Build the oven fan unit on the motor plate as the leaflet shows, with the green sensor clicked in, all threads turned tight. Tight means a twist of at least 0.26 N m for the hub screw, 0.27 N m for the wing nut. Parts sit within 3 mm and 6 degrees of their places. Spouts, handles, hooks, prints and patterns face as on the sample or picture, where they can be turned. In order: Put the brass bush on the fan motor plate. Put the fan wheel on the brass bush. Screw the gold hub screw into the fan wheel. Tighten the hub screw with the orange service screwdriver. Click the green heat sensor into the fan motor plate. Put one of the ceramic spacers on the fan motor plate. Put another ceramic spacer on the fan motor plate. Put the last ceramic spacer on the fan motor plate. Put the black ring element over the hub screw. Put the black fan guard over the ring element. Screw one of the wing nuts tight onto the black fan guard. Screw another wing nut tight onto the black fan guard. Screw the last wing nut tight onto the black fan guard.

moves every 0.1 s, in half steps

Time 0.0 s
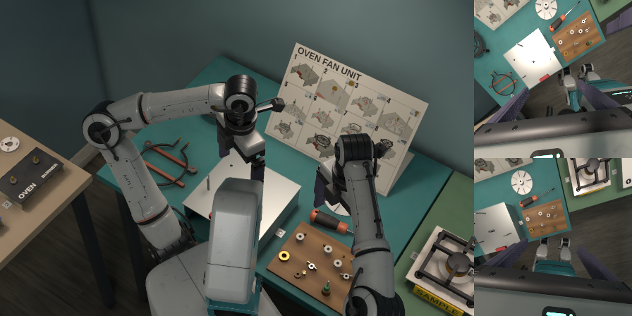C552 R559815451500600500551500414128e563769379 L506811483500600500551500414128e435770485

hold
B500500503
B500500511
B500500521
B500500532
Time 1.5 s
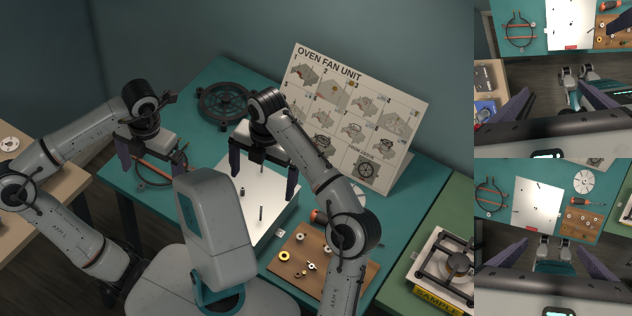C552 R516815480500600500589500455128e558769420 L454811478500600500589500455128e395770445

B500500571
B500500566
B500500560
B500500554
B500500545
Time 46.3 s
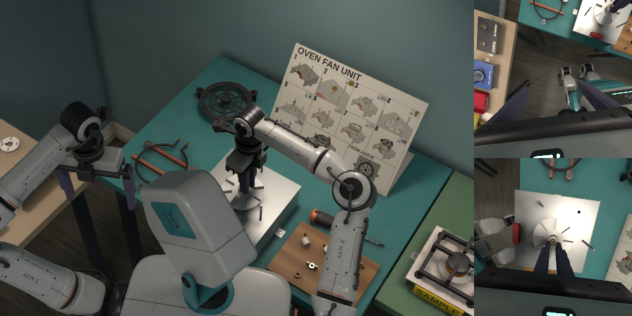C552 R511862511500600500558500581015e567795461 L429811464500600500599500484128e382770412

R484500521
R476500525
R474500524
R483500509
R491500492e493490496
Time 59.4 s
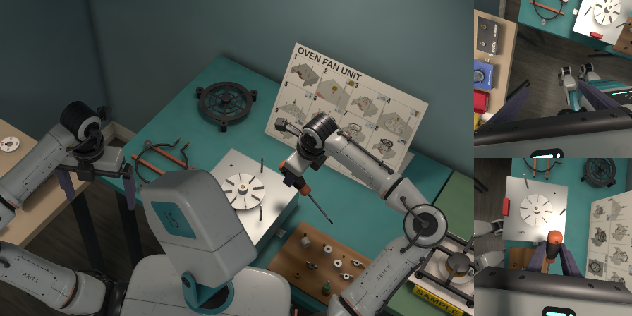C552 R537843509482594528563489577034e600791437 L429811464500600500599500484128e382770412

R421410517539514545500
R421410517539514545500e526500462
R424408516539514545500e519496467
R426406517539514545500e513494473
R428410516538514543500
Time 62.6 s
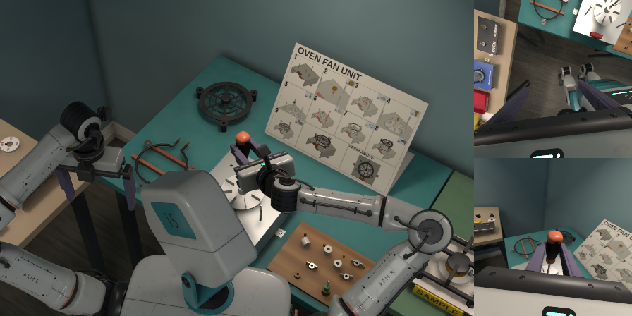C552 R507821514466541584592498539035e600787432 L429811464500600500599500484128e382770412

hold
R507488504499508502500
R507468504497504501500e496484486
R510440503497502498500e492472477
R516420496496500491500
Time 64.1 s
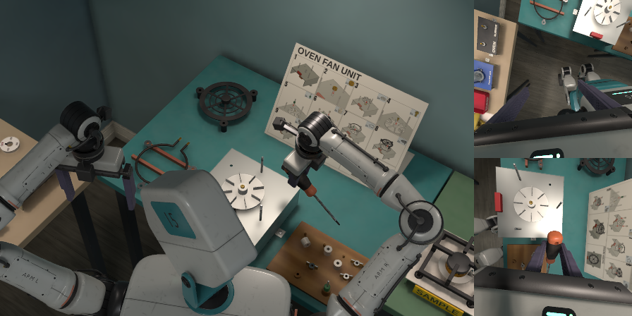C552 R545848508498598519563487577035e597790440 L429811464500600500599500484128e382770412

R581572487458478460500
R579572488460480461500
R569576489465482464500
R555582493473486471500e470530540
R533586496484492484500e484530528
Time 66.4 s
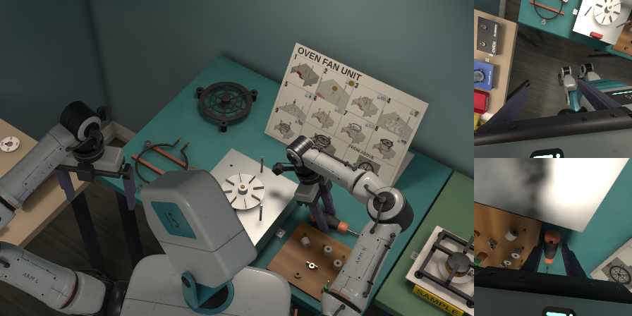C552 R567889504534593484544500590046e588806457 L429811464500600500599500484128e382770412

R500438500e497470489
R500414500e495458485
R500402500e494458483
R500396500e488458484
R500396500e485460487
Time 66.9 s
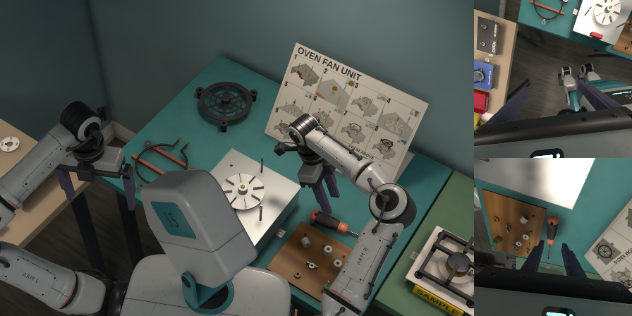C552 R567866504534593484544499590046e586796453 L429811464500600500599500484128e382770412

R500406500e483466490
R500424500e482472492
R500448500e483476493
R500468500e487482495
R500486500
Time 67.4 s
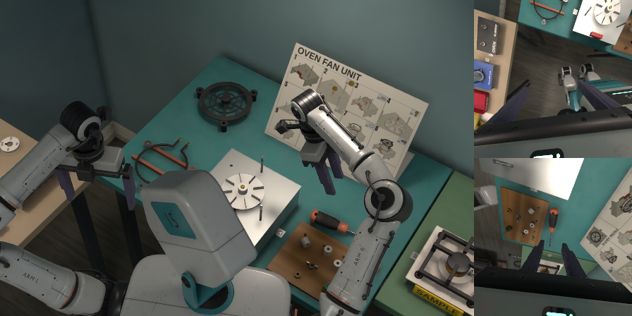C552 R567848504534593484544499590046e582788450 L429811464500600500599500484128e382770412

hold
hold
hold
R500500500
B500500505
B500500514
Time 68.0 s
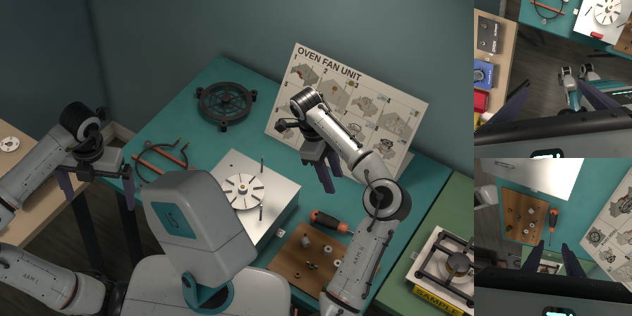C552 R566847505534593484543500590046e582788451 L429811464500600500599500485128e382770411

B500500525
R497500501 L498500499 B500500535
B500500544
B500500552
B500500559
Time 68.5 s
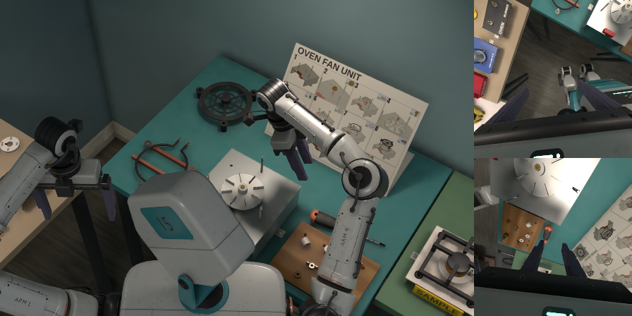C552 R546847516536593490527500596046e572788464 L417811453500600500600500501128e380770396

L498500499 B500500565
R499500502 B500500570
R497500501500498500500 B500500574
B500500576
R500500500500500500500 B500500577
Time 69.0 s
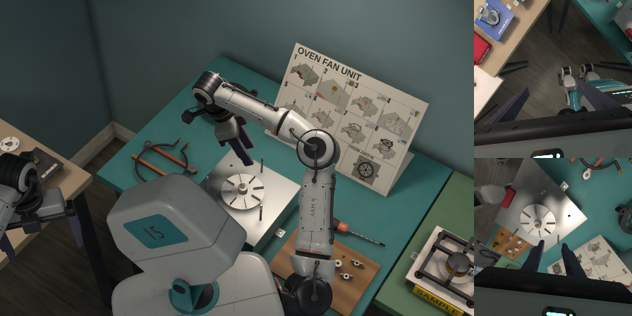C552 R508847528537593501499500600046e549788484 L403811431500600500596500529128e383770366

B500500577
B500500576
B500500573
B500500569
B500500563
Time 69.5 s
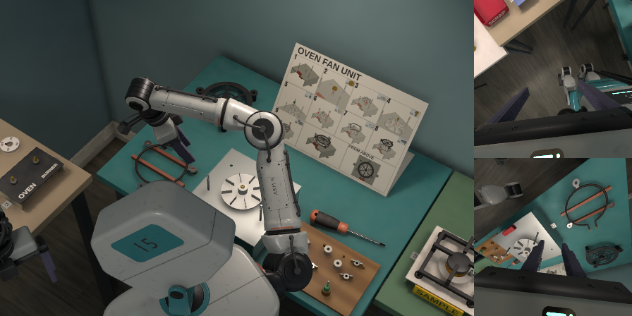C552 R469847528536593511471500596046e519789498 L395811405500600500584500555128e395770337

B500500557
B500500549
R502500501 B500500541
B500500532
R502500501 L501500503 B500500522
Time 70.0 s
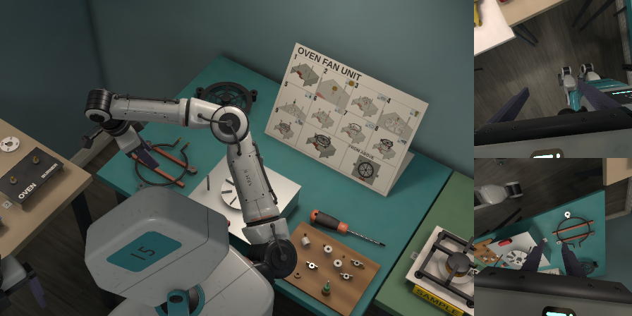C552 R448847523534593517456500590046e500788502 L394811390500600500574500568128e406770322

B500500512
R502500501 B502500503
B510500500
B522500500
B534500500
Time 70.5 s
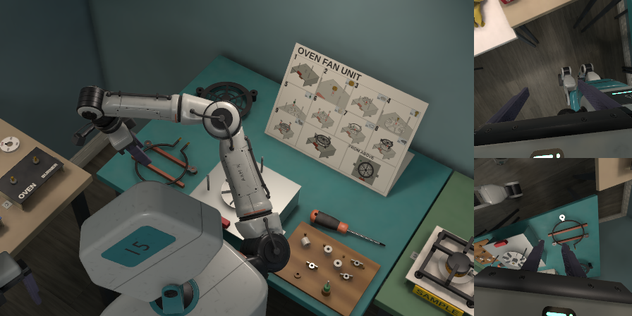C552 R442847527533593517454499589046e495788506 L390811394500600500573500569128e405770323

B544500500
B552500500
B558500500
B562500500
B563500500
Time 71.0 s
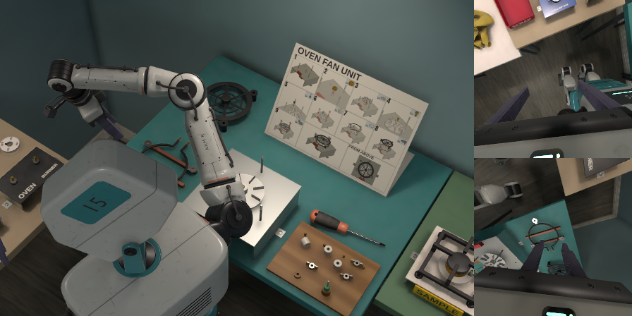C552 R420847550533593517455500589046e475788527 L369811417500600500573500569128e384770345

B561500500
B557500500
B551500501
B543500501
B533500500
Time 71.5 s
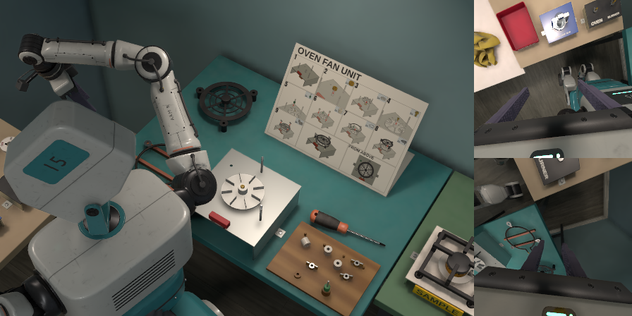C552 R401847570533593517454500589046e454788549 L350811436500600500573500569128e364770367

B522500500
R504498498 B511500500
B502500498
B499500492
B499500485
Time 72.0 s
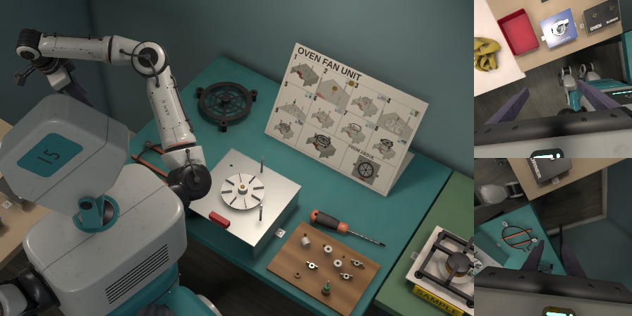C552 R400847574534593517456500590046e451788553 L346811442500600500574500568128e359770372

B500500479
B501500473
R502500501 B501500466
L501500503 B500500460
B500500454
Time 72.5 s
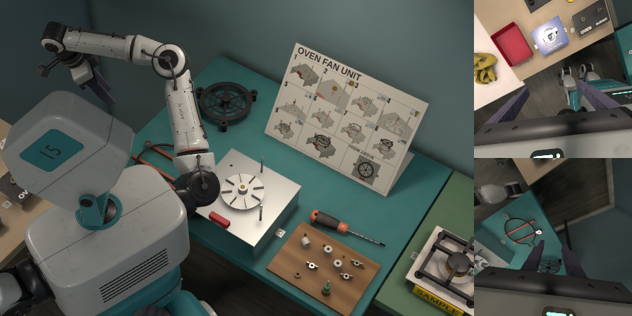C552 R417847579535593512468500595046e464788551 L347811454500600500582500558128e351770382

R501500498500502500500 B500500449
R500500500 B500500444
B500500439
B500500435
B500500431
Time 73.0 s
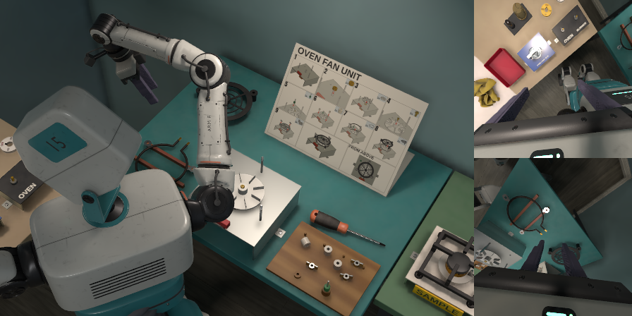C552 R449847580537593503491500600046e487788543 L352811475500600500593500537128e340770404

R503500499 B500500427
B500500424
B500500422
B500500420
B500500419
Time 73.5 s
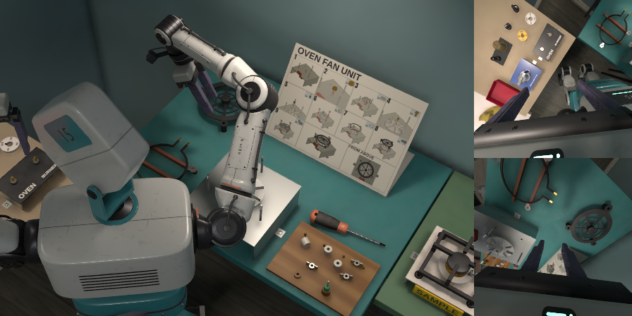C552 R490847571536593492522500598046e515788524 L366811500500600500600500508128e333770435

B500500418
B500500418
B500500418
B500500419
B500500421
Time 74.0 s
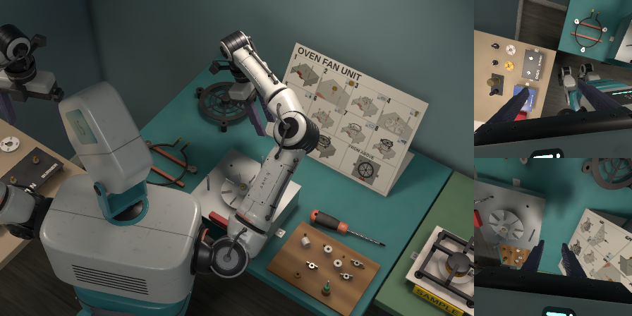C552 R528847548532593481551500586046e537788496 L387811520500600500597500476128e335770469

B500500423
B500500425
B500500428
B500500431
B500500435
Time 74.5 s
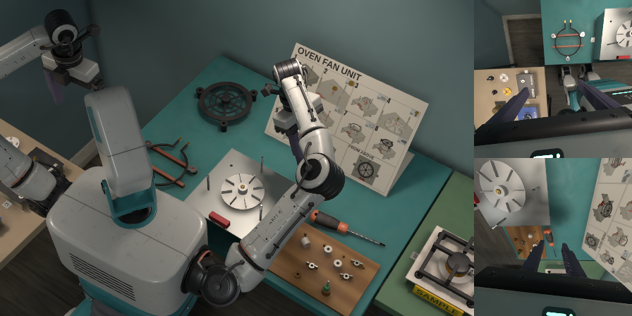C552 R554847519525593473573500568046e548788466 L411811532500600500586500450128e347770497

B500500440
R499500502 B500500445
B500500450
B500500455
B500500461
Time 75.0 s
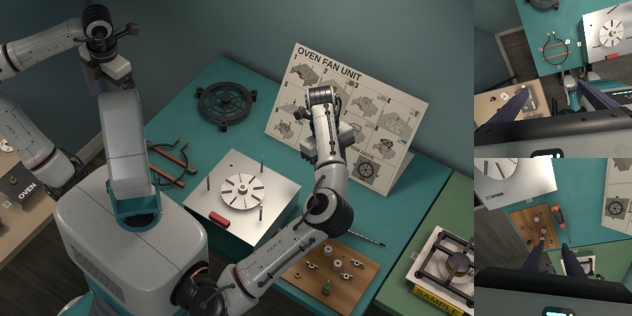C552 R566847495520593468585500552046e551789443 L429811535500600500575500434128e360770515

B500500467
R499498502 B500500474
B500500480
R499500502 B500500487
L497500501 B500500494
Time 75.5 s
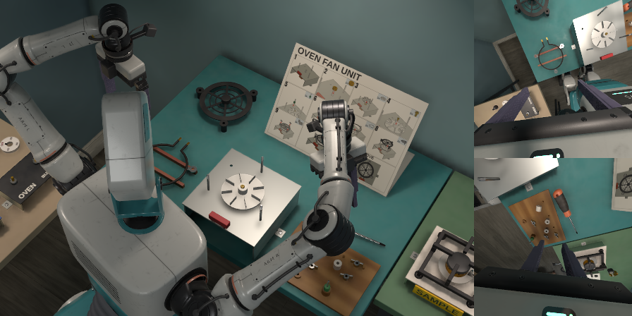C552 R570847485517593467589500545046e550788433 L437811536500600500569500428128e367770522

hold
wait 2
R500500500
hold
hold
R495512481505498503480
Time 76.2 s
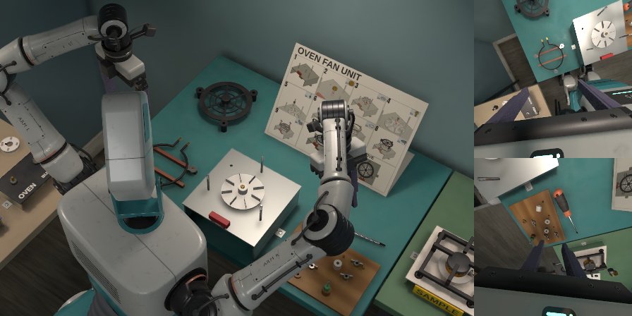C552 R570847485517593467589500545046e550789433 L436811536500600500569500428128e367770522

R491526460510498506500
R486536441516498509500
R483542430519496511500
R480546426521496512500e525530376
R480546426521496512500e515538377
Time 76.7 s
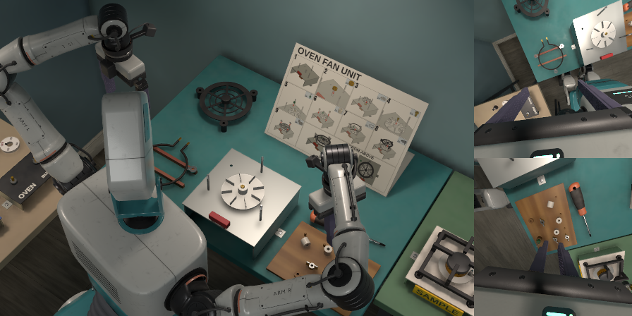C552 R565858467510598484588499548026e558793406 L436811536500600500569500428128e367770522

R480546426520496514500e509550380
R481546429518496513500
R484544440515496511500
R488538454511498509500
R494530474506500506500
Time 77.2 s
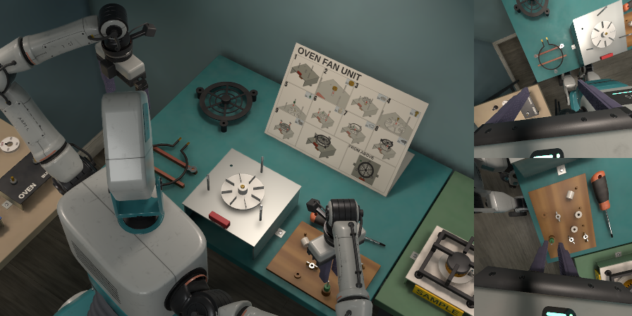C552 R561870451500600500586500551026e558809377 L436811536500600500569500428128e367770522

R499524490
R498514499500500500500
hold
hold
hold
R503514499
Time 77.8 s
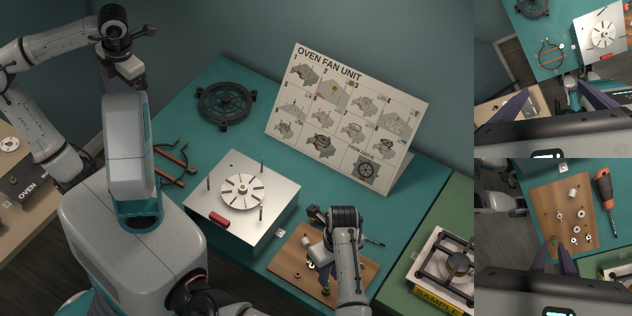C552 R561873450500600500586500551026e557811375 L436811536500600500569500428128e367770522

R503528499
R501530498
R498526499
R500526500
R500524500
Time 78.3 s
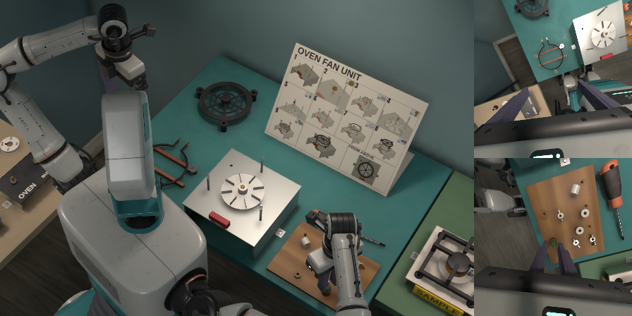C552 R561880450500600500586500551026e558814375 L436811536500600500569500428128e367770522

R500520500
R500516500
hold
R500502500
hold
hold
R500500500500500500474
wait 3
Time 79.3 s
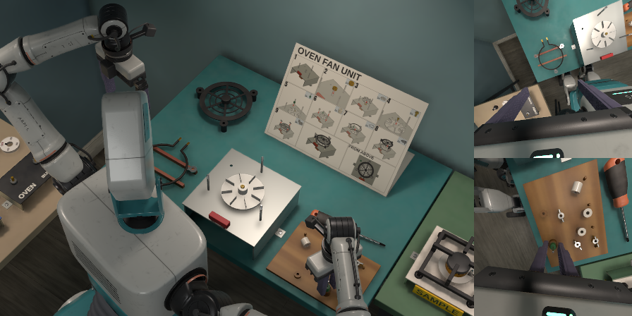C552 R561884450500600500586500551026e558815375 L436811536500600500569500428128e367770522

hold
hold
hold
hold
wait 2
R500482500
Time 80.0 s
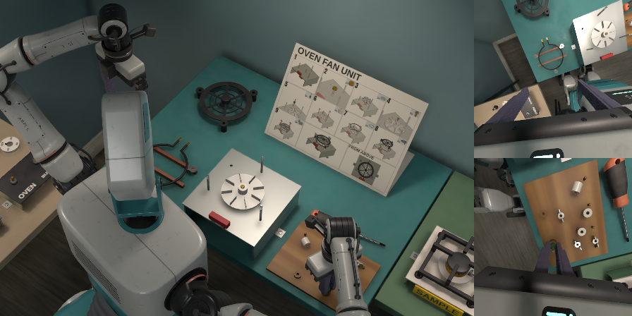C552 R561883450500600500586500551014e558815375 L436811536500600500569500428128e367770522

R500464500e495480504
R500450500
R500438500
R500426500
R499418502
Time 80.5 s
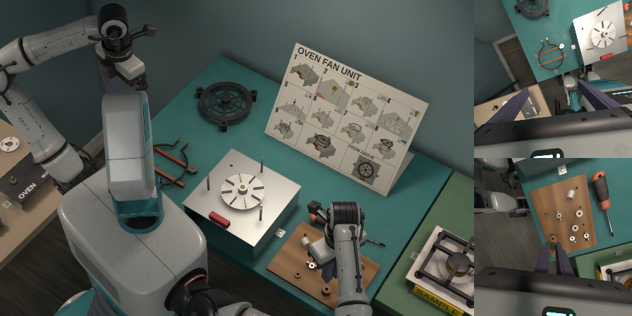C552 R561866450500600501586500551014e557810375 L436811536500600500569500428128e367770522

R495414509
R486420520e495454529
R469446547
R450472570
R442488584
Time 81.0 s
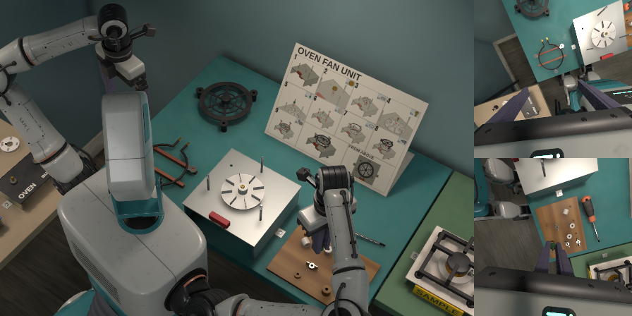C552 R553851462501600500586500551014e557798386 L436811536500600500569500428128e367770522

R439496590e497454586
R437498589e489456586
R438498587e486464589
R439498590e483472589
R439498590e477476593
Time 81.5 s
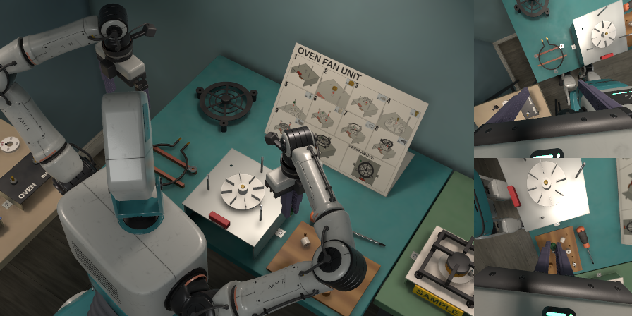C552 R535850487500600499586500551014e553786412 L436811536500600500569500428128e367770522

R440498588e472482592
R440498588e466486591
R439498590e460490590
R438498587e455496590
R440498588e450500587
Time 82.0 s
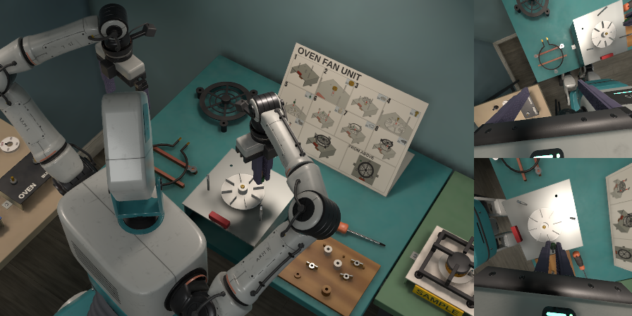C552 R518849512500600499586500551014e543783438 L436811536500600500569500428128e367770522

R440498588e444504585
R440498588e439512585
R441500586e435518580
R447520576e441526570
R458542561e455532557
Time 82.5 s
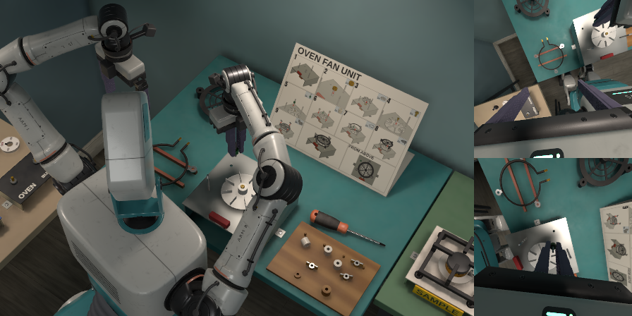C552 R502852534500600499586500551014e525787461 L436811536500600500569500428128e367770522

R477560535e483530534
R495568513e506524513
R502552501e514516504
R501532498e511510502
R500514500e504504500
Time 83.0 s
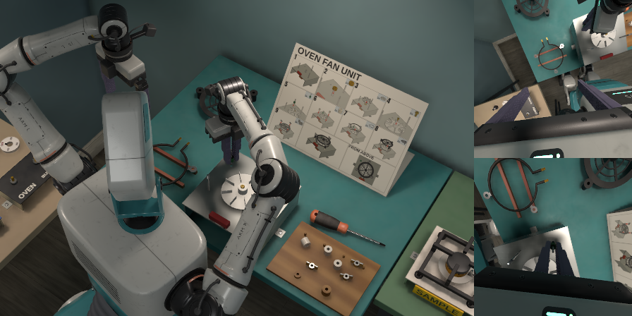C552 R500865537500600500586500551014e525793466 L436811536500600500569500428128e367770522

hold
hold
hold
R501504498
R501510498
R501512498
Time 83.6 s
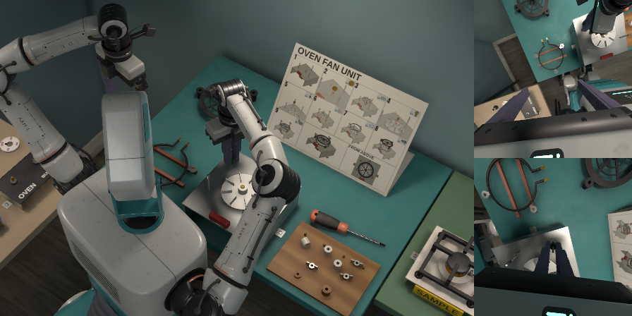C552 R500866537500600500586500551014e525794466 L436811536500600500569500428128e367770522

R500508500
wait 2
R500500500
hold
R500502500
R500512500
R500522500
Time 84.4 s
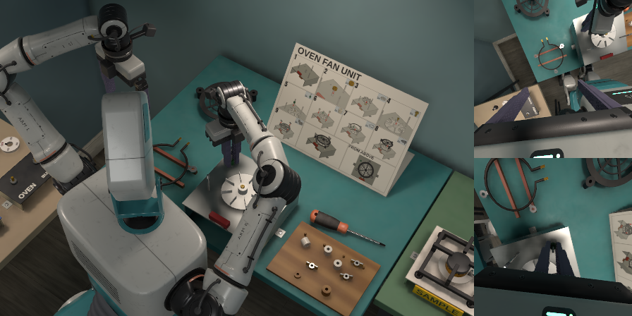C552 R500869537500600500586500551014e526795467 L436811536500600500569500428128e367770522

R500528500
R500528500
R500534500
R500542500
hold
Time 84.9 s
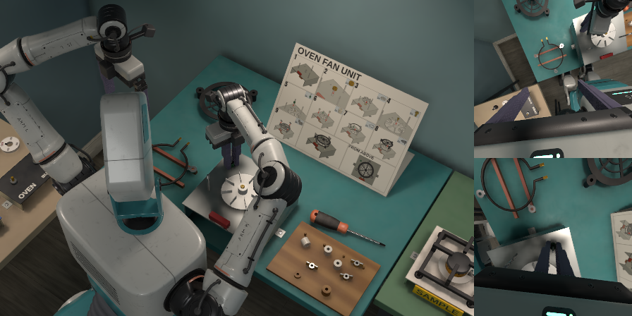C552 R500871537500600501586499550014e526796467 L436811535500600500569500428128e367770522

R500544500497498501500
hold
hold
R500528500e499504502
R500512500e496496500
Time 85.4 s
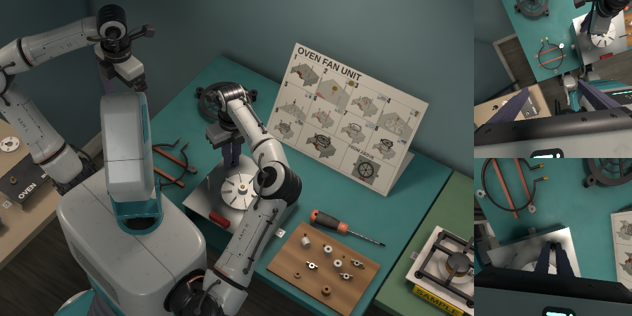C552 R500871537500600501586500551014e526796467 L436811536500600500569500428128e367770522

R500504500
R500498500
R500496500
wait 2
R500498500
R500500500500500500511
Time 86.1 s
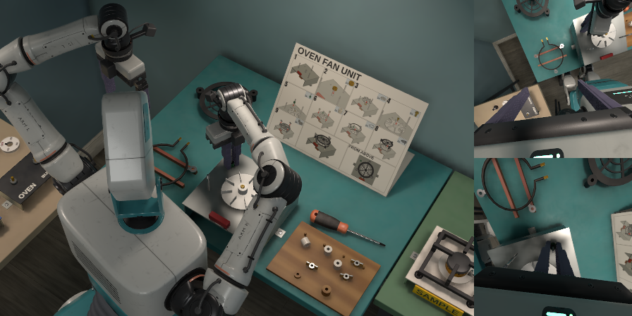C552 R500871537500600500586500551014e526795467 L436811536500600500569500428128e367770522

hold
hold
hold
hold
hold
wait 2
